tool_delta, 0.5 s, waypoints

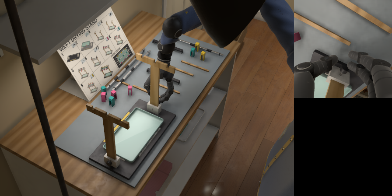R 55 1265 1260, -12 97 -21, 99 10 -12, 23, tips 0 -24 176, 15 22 178, -15 22 178. Base. Camera 1318, 0 71 70, 100 0 0

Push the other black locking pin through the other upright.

R501490502502497500499t500500500i500500500m500500500 B500500500
